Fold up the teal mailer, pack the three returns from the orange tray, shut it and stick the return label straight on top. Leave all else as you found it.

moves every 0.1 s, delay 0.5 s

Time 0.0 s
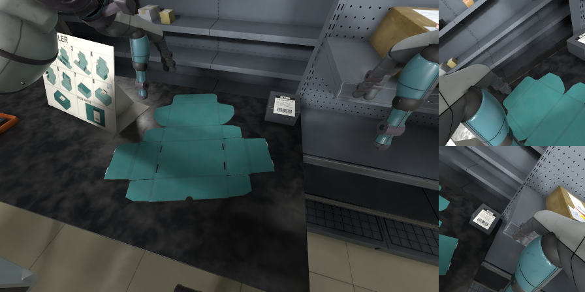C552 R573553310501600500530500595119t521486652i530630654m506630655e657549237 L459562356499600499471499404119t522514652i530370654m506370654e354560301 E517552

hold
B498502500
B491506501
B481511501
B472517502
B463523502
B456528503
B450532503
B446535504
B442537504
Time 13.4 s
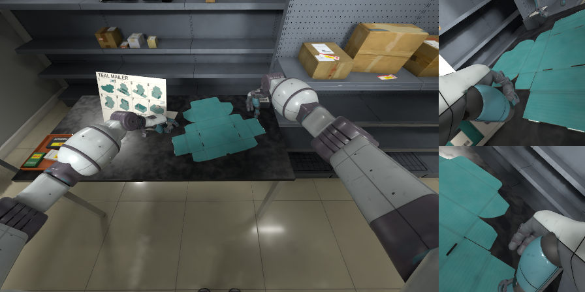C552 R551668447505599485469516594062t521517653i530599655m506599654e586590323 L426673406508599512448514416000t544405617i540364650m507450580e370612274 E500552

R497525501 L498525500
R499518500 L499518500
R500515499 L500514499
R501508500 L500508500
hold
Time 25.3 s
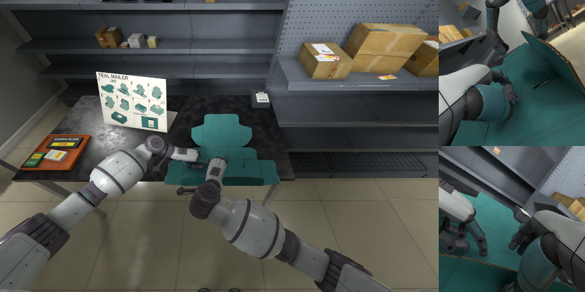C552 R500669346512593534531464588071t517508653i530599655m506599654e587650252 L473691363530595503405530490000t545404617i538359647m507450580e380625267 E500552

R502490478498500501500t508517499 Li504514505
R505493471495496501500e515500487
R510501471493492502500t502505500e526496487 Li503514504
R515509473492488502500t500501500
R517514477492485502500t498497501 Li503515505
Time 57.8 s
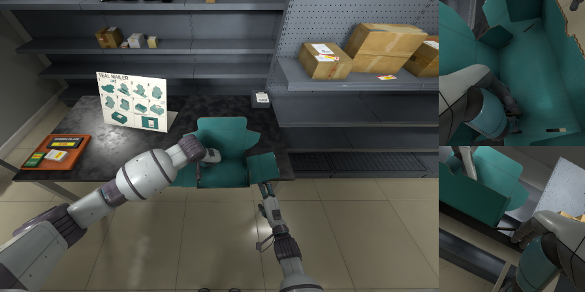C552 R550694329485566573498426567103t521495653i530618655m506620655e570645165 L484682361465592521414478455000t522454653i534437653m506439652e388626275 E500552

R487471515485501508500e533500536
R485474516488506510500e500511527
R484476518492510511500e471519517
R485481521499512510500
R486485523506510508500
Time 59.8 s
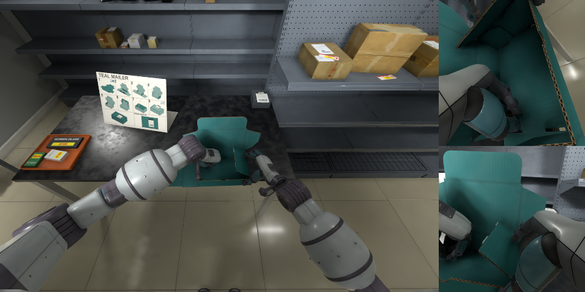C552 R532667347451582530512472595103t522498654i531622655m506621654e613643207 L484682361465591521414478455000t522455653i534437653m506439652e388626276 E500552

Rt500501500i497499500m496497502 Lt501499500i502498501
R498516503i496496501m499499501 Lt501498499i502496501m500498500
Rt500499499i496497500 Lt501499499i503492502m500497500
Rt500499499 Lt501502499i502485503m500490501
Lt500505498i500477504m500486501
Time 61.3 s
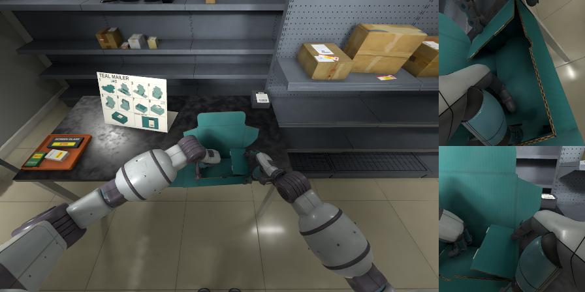C551 R533668348450584521513483598107t522496653i533626653m505620655e615642214 L483682361465592520413477456034t522471654i527419650m506414654e387626276 E500552

Ri493485502 L500482495502501497500i504499502
L501466488504502492500i503507500e478490490
Ri492486502 L503453486503499493500i501508499
Ri492486502 L507454489500496496500i500506499
Ri492485502m501500501 L510470495496491495500
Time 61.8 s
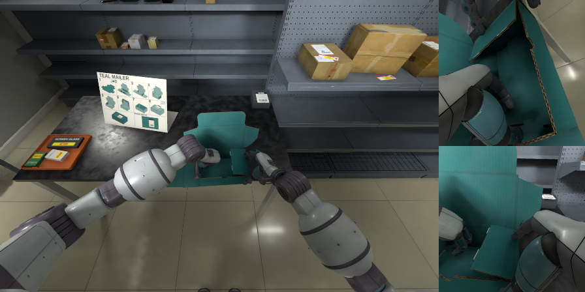C552 R533668348450584521513483598107t521495653i532625654m505621654e616642214 L483680360466592521413478456043t522471654i527402655m506414654e387626276 E500552

Ri493484502 L510486500493488492500
Ri493484501m502500501 L509496501491486490500i500501500
Ri492484501 L507496502492485490500
Ri492483501 L508497502492485489500
L508498501492485489500
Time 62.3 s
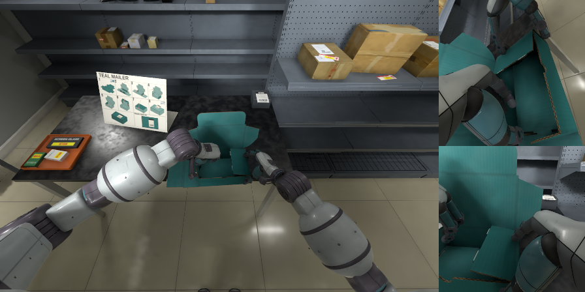C552 R532667348450584521512483598106t521495653i531623654m505621654e616642214 L486660354475594522414488451037t522471654i530413655m506414654e381623274 E500552

R499516499492500500500m502500500 L508498502492486490500
Ri493482502 L508497502492486490500
L507497501492486490500
Ri494482502 L508497501492485489500
L508498501492485489500
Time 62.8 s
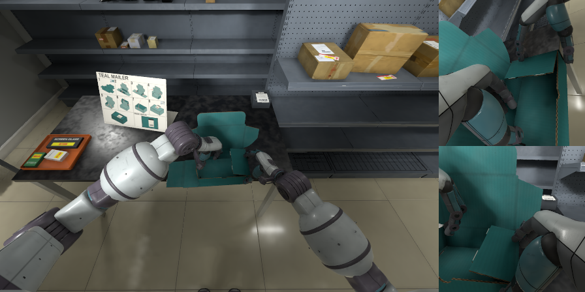C552 R533667348450584521512483598106t521495653i530622654m505620655e616642213 L490658353488599505426494433036t522471654i530414655m506414654e386627272 E500552

Ri494481502 L507498501492485490500
Rm502501500 L507497501493486490500
L507498500493486490500
Ri494481502 L507498500492485489500
Ri494480502 L508498500492485489500
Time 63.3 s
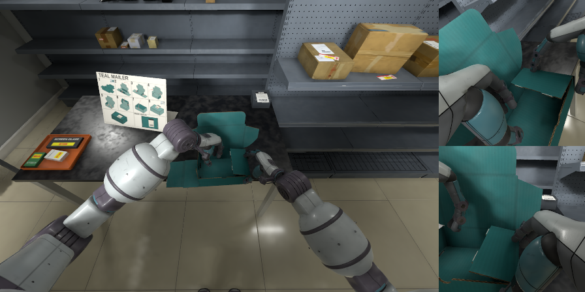C552 R533667348450584521513483598106t521495653i530622654m506620655e616642213 L495655353510599489447496415036t522471654i530414655m506414654e392634267 E500552

L508498501492486490500
L511499501493487490500
Ri494479502 L524502503494490489500
L536506505496494489500
L529506505498498493500
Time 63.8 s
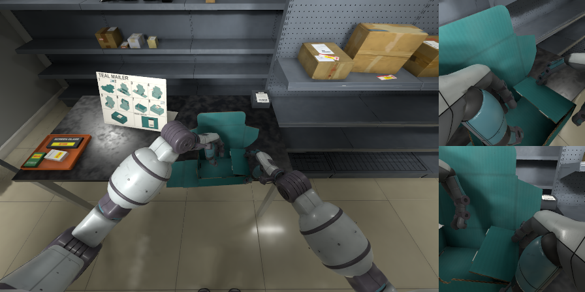C552 R533667348450584521513483598105t521495653i530622654m506620655e616642213 L500653352533593481470491405036t522471654i530414655m506414654e399640261 E500552

L512504503
Ri494479502 L501501501500500499500
hold
Ri494479502
L501503502
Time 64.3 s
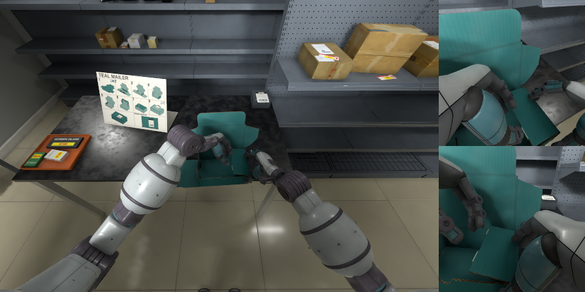C552 R533667348450584522513483598105t521495653i530622654m506621655e616642213 L512653353550584479482486403036t522471654i530414655m506414654e408646258 E500552

L506510505500498500500
Ri494478502m502501500 L512518507500497500500
Rm502500499 L513522507500497500500
L509523507500498500500
Ri495478501 L502525505m499499501
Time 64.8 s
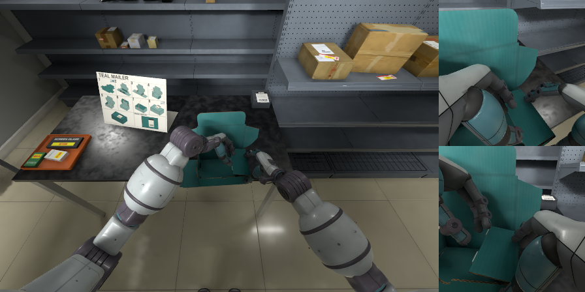C552 R533667348450584522513482598105t521495653i530621655m506621655e616642213 L513653353552583479482486403036t522471654i530414655m506414654e411647257 E500552

L498527502500499500500
L499533500
Rm501500501 L503534500499500501500m499496502
Rm500499501 L506525503500500504500m500496501
L507522502501501508500m500499500
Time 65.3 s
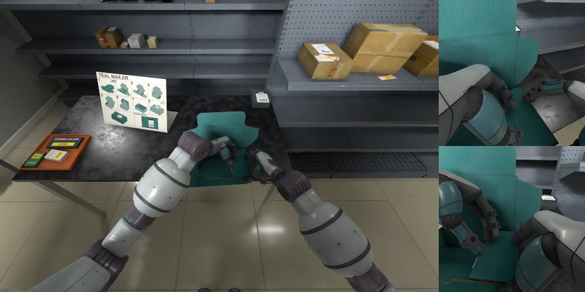C552 R533667348450584522513482598105t521495653i530621655m506621654e616642213 L517662355553583481485486402035t522471654i530414655m506416653e415648256 E500552

L507519502501501510500m500501500
L507517502501501511500
Rm500499501 L508515502501501509500i500498501
L509513501501501507500
Ri495480501 L506511500500501504500
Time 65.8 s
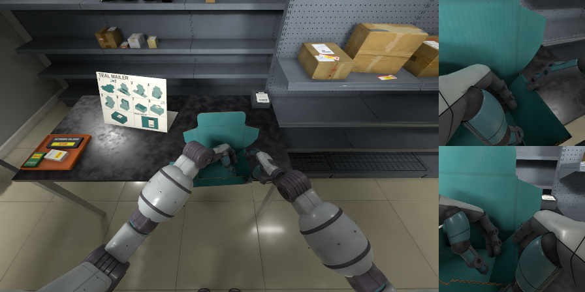C552 R533667348450584521513483598105t521495653i530620655m506621654e616642213 L518676356548586481486486402036t522470654i530415654m505412655e418650253 E500552

hold
Li500498500m500495502
Li500497500m500494503
Rm501498500 Lm501493504
L503508498m501492504
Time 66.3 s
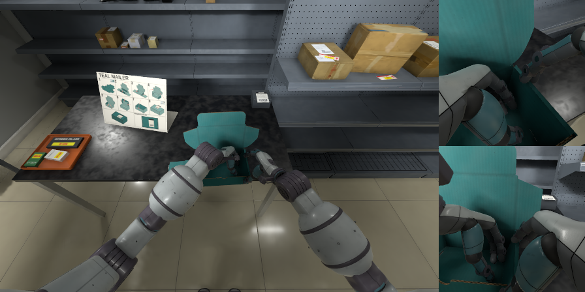C552 R533668349450584521513483598105t521495653i529620655m506621655e616642214 L521681357536592484487488402034t522470654i530415655m506418652e422650257 E500552

R499515498493500500500 L503509497m500491505
R500512498497499499500i495480502 L503509497
R501509498502499499500 Lm500490505
R502505498505499498500m501498500
R503502497507500498500 Li501500500m499488506
R507504492507506499500i498487501
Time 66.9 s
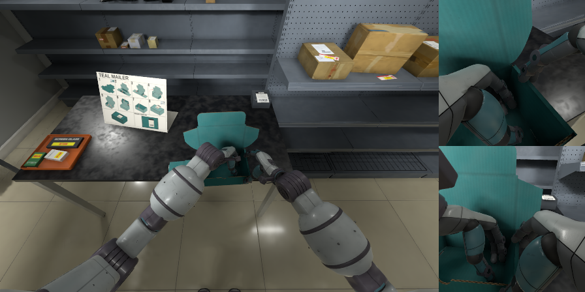C552 R533668349450584521513483598105t521495653i529620654m506621655e616642214 L521681357535592484487488402035t522470654i530413655m506417652e422650257 E500552

R511507487504511500500i498494500 Lm499487506
R511511491495510500500i499500500m500501500 Lm499486506
R509512500486505501500i498502499m499501500 L500509499m498486506
R507515507481500503500i497504499 L501504500m498487505e497498503
R504520508481497503500i496506499 L503499501i500501500e498498505
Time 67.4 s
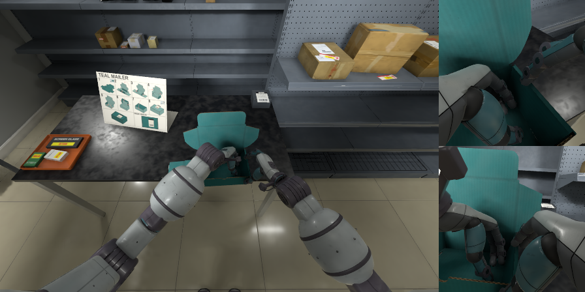C552 R533667347452582532512470595098t522495653i526606656m506620655e612643204 L521681356535592484487488402035t522470654i530413655m506417652e422650256 E500552

R502522507485496501500i495508499 L505499502e502500504
R500522505489496500500i494508499 L508502503m499494502
R498522504491496499500i493508499 L508503503m500499500
R497522505491495499500i493508499 L509504503m500501500
R497518505491495499500i493503499 L509504503m500503499
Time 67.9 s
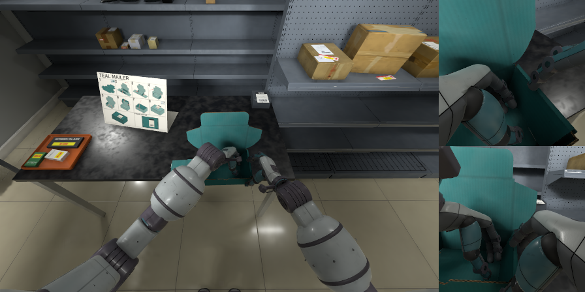C551 R536667346451583527519481596099t522495653i531609656m506620655e612644208 L522680356535592484486488402038t522470654i530413655m506411657e422650258 E500552

R497515504491495499500i493500499 L509503502m500503498
Ri492499500 Li500497501m501503498
R498511501494498501500i492499500m504497501 Lm501504498
Ri492499500m505495501 Li501495502m501504499
Ri493498499m506495501 Li501494501
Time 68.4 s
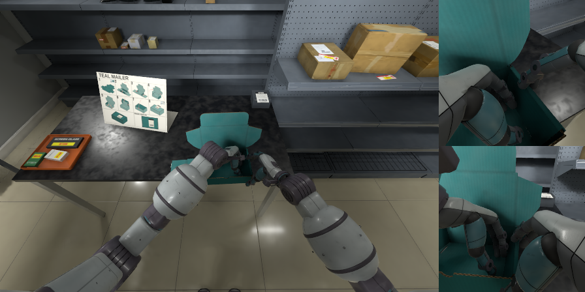C552 R535669346450584519511485598107t522495653i531623654m503622654e618641212 L525679356535592483486487402039t522471654i530415654m505407658e425650259 E500552

Rm507494501
Ri493497500m508493502 Li502494501
R498511500m508492502 Li502493502
R499510502495498501500m509492502 L503505501
R500509505496498501500i492497500m509491501 L502507502i502492502
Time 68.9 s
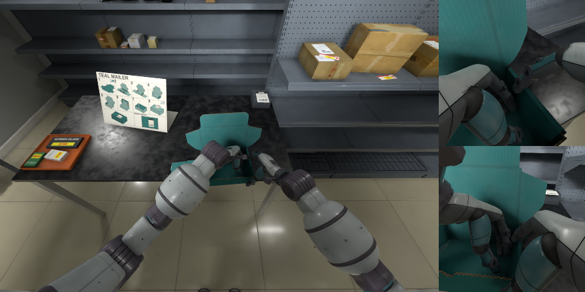C552 R535670347450585516508487599108t522495653i530623655m500624654e619640214 L526679356535592483487487402035t522471654i529417654m506412655e426650259 E500552

R501509507m510492501 L501510502499500500500
R502508508497498501500m511492501 L500511502499499500500i502491502
R502507508 L499510502i502491501
R502506508497498501500i491503499m511495501 L498511502499499500500
Ri490505498m512496500 L499511502i501491501
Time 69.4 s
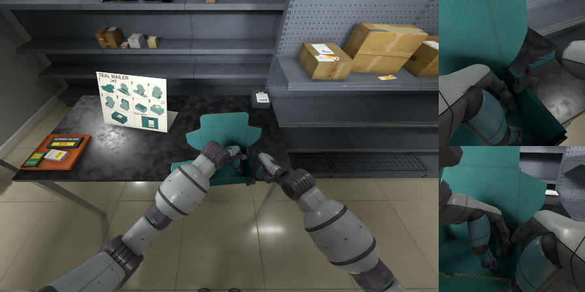C552 R536670347450585515508487599106t522495653i531620655m501622654e620640215 L526679356535592483487487402035t522470654i529417654m506413655e426650259 E500552

R501507505i490506498 Li500491501m498498501
Ri489508497m513498499
Ri488509497m513498500
R500506503498499501500i487510497m514498500 Lm498497502
R500503501502500501500i487510497
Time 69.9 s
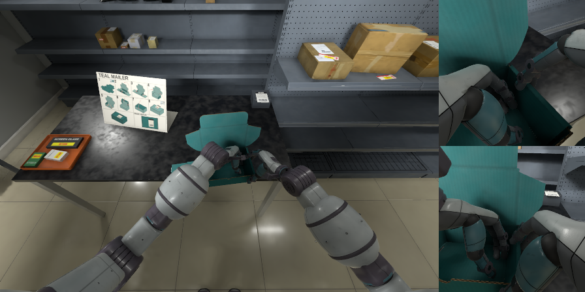C552 R537670350450585515506487599100t522495653i532615656m502617655e621639218 L525681358536592485488488401035t522470654i531415654m507415653e425650258 E500552

R500500500507501500500i486510496m515497500 Li500494501m498497503
R500496498511501500500m515494500 Lm498495503
R501493496512502501500i486509496m514491500 L499509498i500497501m499493504
R506498490510507501500i487508496m513490500 Li501499501m499491505
R509504485507511500500i495502499m505493500 Li500501500m499489505
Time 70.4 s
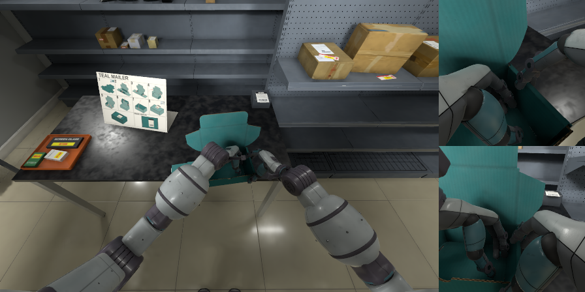C552 R537670350450585515506486599103t522495653i532617655m503621654e621639219 L525681358536592485488488401036t522470654i530412655m506415653e425650258 E500552

R509509491497509501500i502500501m497497501 Li500502500m499488506
R505510500488504502500i504500501m494498501 L500508498i500503499m499488505
R503510508483499503500i504500500m494499500 L502504499i500504499m499488505
R500511508483496502500i504499500 L504499500m500488504
R498507505489494501500e525488530 L506498500i500503500m500487505
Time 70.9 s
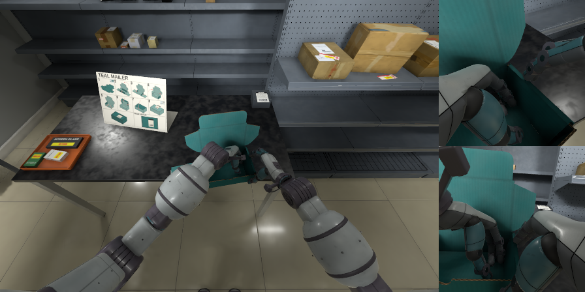C552 R539668347453581535515469594106t522495653i525621654m511622654e610644201 L525681357536592485489488401036t522470654i530408656m505419652e425650258 E500552

R497502501496494501500i502498501m500501500e520489518 L508500500
R497501499499494500500 L508502500m500493502
R496502500499494500500i502496501m501500500 L510503499i501500500m500495501
R495502501499493500500i503494502 L511503499m500496501
R494503501500493500500i504494502m501500500 L512503499m500498500
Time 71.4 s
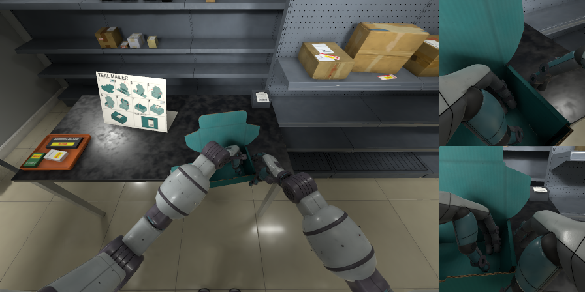C552 R540672347451585517517490598105t522495653i529622654m504620655e613643208 L526679357535592484489487401037t522470654i530413655m505412656e426650257 E500552

R493503499500494500500i505494502 L510503499i502499500m500499500
Ri505494501 Lm501500499
Ri506494501 Lm501501499
Ri506493501 Lm500502499
Ri507494502 Li503498501m500503499
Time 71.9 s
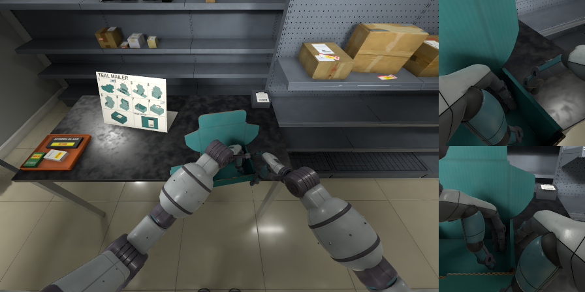C552 R540672348450586512509491599106t522495653i526623654m505620655e621639215 L528679358535592484490487401038t522470654i529415655m505408657e429650259 E500552

Ri507494502 Li503497501m500504499
R494503500i507493502 L504502499499501499500
R495502502i508494502 L503504500499499499500e498498503
R497502504499495500500i508494501 L503508502499497500500i502496501e496497505
R498502506 L502511503500496500500e495497505
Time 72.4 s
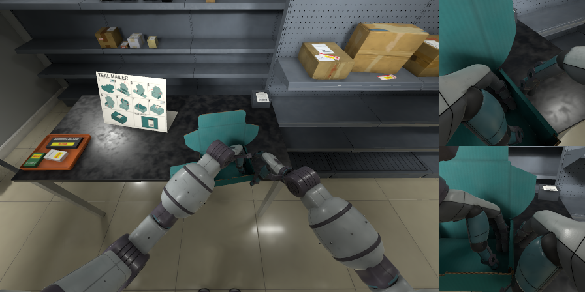C552 R540672348450586512507491599105t522495653i527621654m506621655e622638215 L530679358535592484490487401037t522470654i529416654m506410655e430651259 E500552

R499502506500496500500 L502513503499496500500i502493501e496498504
R500500501505501500500 L501512502
R500497497511505499500i505500501 Li501489502m499496503
R500493495516504499500i503502500 Li501487502m498494504
R498491495517499499500i502502500 Li501486502m498493504
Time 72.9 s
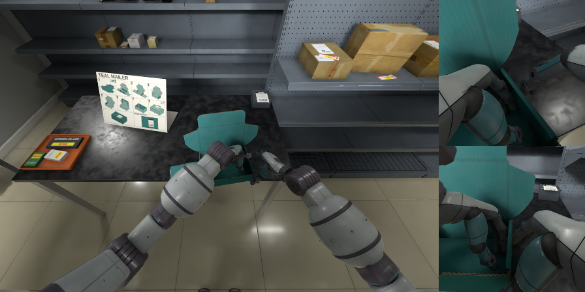C552 R541672350450586511506491599103t522495653i530617655m506621655e623637218 L529681359537592486495487401033t522470654i530419654m506416653e428650260 E500552

R494492498511493499500 Li501486502m497492505
R491495503503490500500i496502499 Li501486502m497492505
R494499507493492500500i494502499 Lm497492505
R497506508486495500500 Li502486502m497491505
R499509507484497500500i498501500 Lm497490505
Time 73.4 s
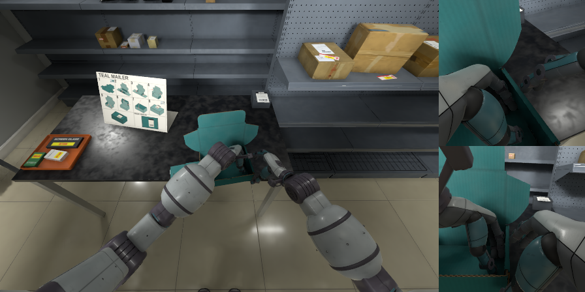C552 R541669349451582528510473596103t522495653i536617655m506621655e618640207 L530681360537592487497488401032t522470654i530418654m507417652e428650262 E500552

R500512505484498500500 Lm497489506
R500515503488499500500i498498501 Li503486502m497489506
Ri496494502 Lm497488506
Ri495490502 Lm497488505
Ri494488502
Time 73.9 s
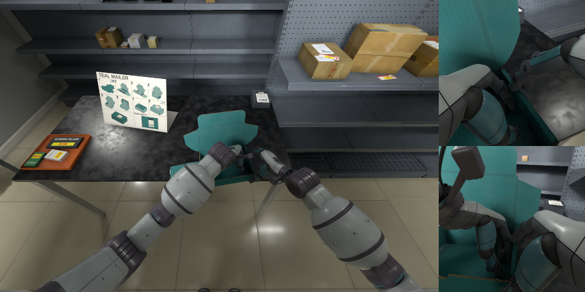C552 R538668351449584515499482598106t522495653i532622654m506621655e628634220 L530681360537592488497488401034t522470654i529415654m506417653e428649262 E500552

Ri493486502 L501513502i503489502m497487505
R498511503498500498500i493485503
R498508503503500498500i492484503 L501511502i504489502
R498505503506500499500i492483503 L499503502498499497500m497486505
R499501502508500500500i494484502 L497492502498499496500m497485505
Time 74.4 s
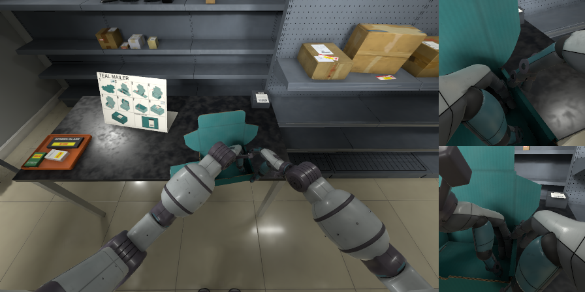C551 R538669351447584511499487599109t522495653i534628653m506621655e629633223 L530681360536592488497488401035t522470654i529413655m506416654e428650263 E500552

R499498502509501500500i497486502 L491482497498500498500i502493501m497486505
R500494500509501499500i498490501 L484474492499501502500i501498500
R507485497502501495500i499496500 L479470487499501504500i499504499m501504498
R514477494493501490500t500501500i503504499m500498500 L477472485500501505500t500501500i498508498m503510496e480493503
R518473495489501488500t500505500i505504499m500495500 L475478485500504506500t500504500i498504499m503506496
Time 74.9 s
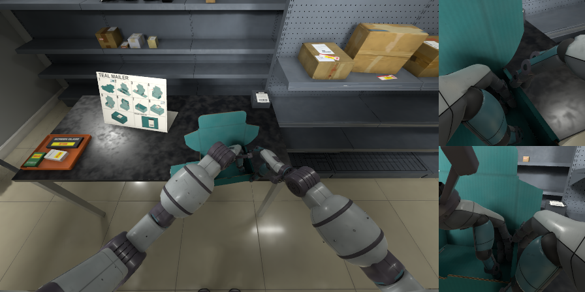C552 R538668351448583522499474597104t522495653i526618655m506621655e626635216 L529679359539591487498487401041t522470654i532406656m504410657e427650260 E500552

R517477497488499488500t500508500i504500499m500492500 L472485484501507508500t500508500i498498499m502499498
R511484502490493489500t500510500i502494500m500490500 L470487484502509509500t500510500i499493500m500493499
R505490506492488490500t500510500i501492500m500490500 L469486483502510510500t500511500i500490500m500490500
R503494507493486491500t500510500i500490500m500489500 L469486483502510510500t500511500i500489500m500489500
R502494508494486491500t500510500i500490500m500489500 L471488482502508510500t500511500i500489500m500489500
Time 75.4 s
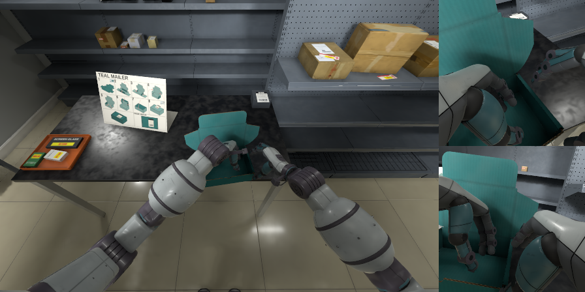C552 R543660350458588522498475597098t522497653i528612655m506618655e628633217 L518666353532594487496488401041t522472654i531410655m505410655e418647261 E500552

R502494508494486491500t500510500i500489500m500489500 L476497473505500508500t500511500i500490500m500490500
R502494508494486492500t500509500i500489500m500490500 L482505464510492505500t500511500i500490500m500490500
R502493507494486492500t500509500i500494500m500490500 L486510458512488504500t500511500i500490500m500490500e485509451
R502492507494486492500t500509500i500494500m500495500 L487509458513487503500t500509500i500491500m500491500e489508451
R502493507494486491500t500508500i500496500m500495500 L487510460513487504500e492507449
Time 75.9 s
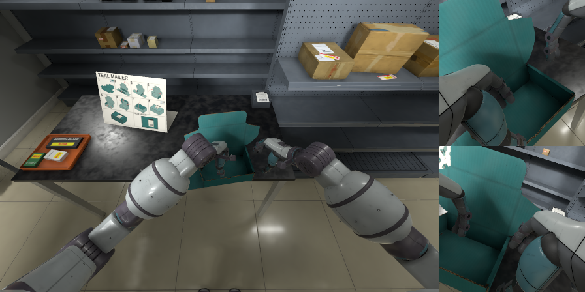C552 R547654351472596503477490597067t522513654i530600655m506601655e640621236 L502659344514598488483491402072t521488654i530395655m506395655e402641261 E500552

R499497507494487492500t500507498i500492498m500496499 L487512460513486504500e495507447
R488500505496492495500t500500499i500499500m500499500 L487510460513486504500e497505447
R476507500t500501500i500501500m500499500 L486513460513487503500e495502447
R469510498t501510499i500494499m500497499 L480520468515492502500e479491451
R468510499t500499501i500501500m500499500 L472528477518497502500e464478456
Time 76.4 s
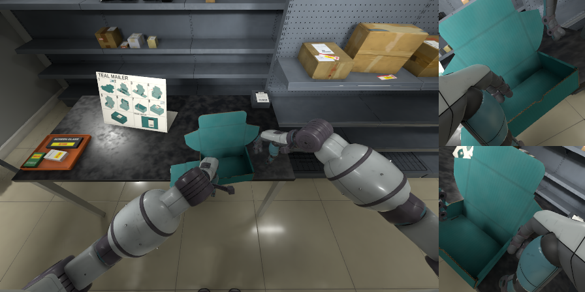C552 R548651355489599488453505588041t522527654i530588655m506589655e641614253 L494662326507599510501510401103t521504654i530380655m506381655e395645238 E500552

R468511500t500501500i500500501 L467535482519500502500e458471461
R468512499500499500500t499496501i500504501 L467538484519501501500e463471467
R469512499m500501500 L471543486519502501500e474478474
R470512499 L477547489518502501500e487488482
R473514499 L485551495517501502500e502500492
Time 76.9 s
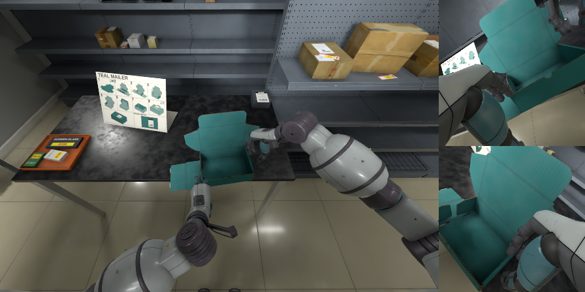C552 R537653356494599484447510584029t522534652i530582654m506585654e633618262 L484669310499593537517537408104t521504654i530380655m506380655e386642213 E500552

R475518499 L491552503516501502500e514510501
R477522499 L496550512514501502500e521517508
R480526498 L497545519511500502500e523519514
R488527499 L495528534507500501500
R496529500 L493513542
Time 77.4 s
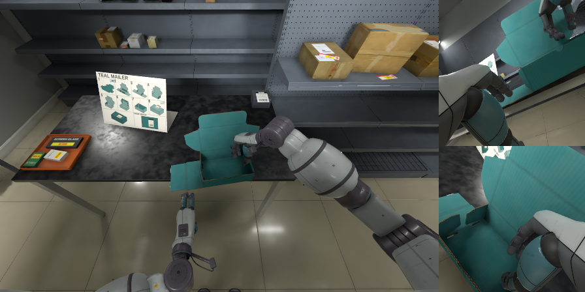C552 R522659355494599484446510584035t521530653i530586655m506586654e623625267 L471690305498576565514565425104t521504654i530380655m506380655e376633201 E500552

R500529500 L494503531
R500526500 L498501511
R501520499
R501515499
R501512500
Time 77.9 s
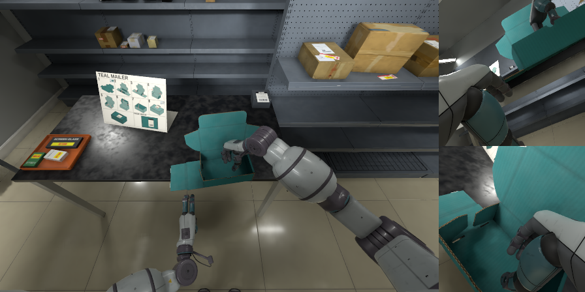C552 R514671354494599484446511584036t521530653i530586655m506586654e616630267 L468708316497563578512577438104t521504654i530380655m506380655e384640207 E500552

R500513500
R501512499m500502502
Rm499504503
Rm499505504
Ri500503501m499506505
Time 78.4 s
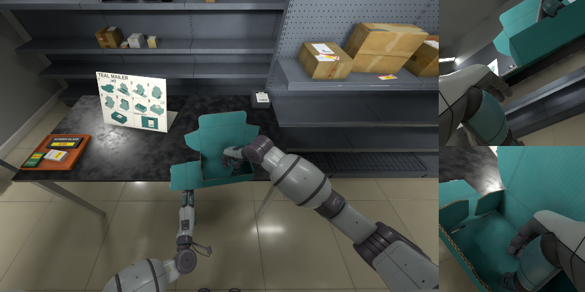C552 R514681355494599485446510584035t521530653i530586655m506584653e614633263 L467708322497564577512577437104t521504654i530380655m506380655e385641211 E500552

Rm500507505
Ri500504501m500508505
R502511498497501499500m499509505 L500499501
Rm499510505 L500498501
Ri500504500m499511505
Rm499511506
Rm499512506
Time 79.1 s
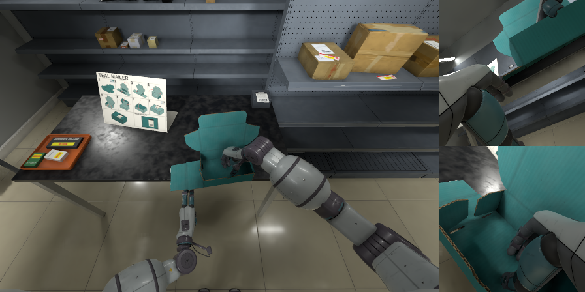C552 R513681356493599487446508584033t521530654i530585655m506582652e614633263 L467708321497564577512577437104t521504654i530380655m506380655e385641211 E500552

Rm499513506
Rm499514506 L501493502
L501481504
Ri500500501m499515507 L502472505499501500500
Ri500498500m499516507 L503469506498502499500
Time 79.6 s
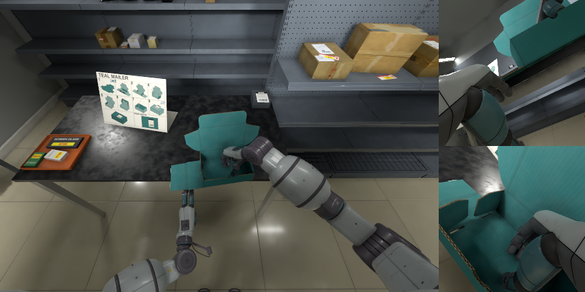C552 R513681355494599487446508584035t521530654i530588655m506583653e614633263 L467708321497564577512577437104t521504654i530380655m506380655e385641211 E500552

L505468506496503497500m500498499e483488505
Rm500517506 L507468507493504496500i500500499m500497499
R502513499 L509468508490505494500i500497499
Rm500518506 L511469508488505493500i500496498m500500501
L510469510487505492500i500496499m500501500
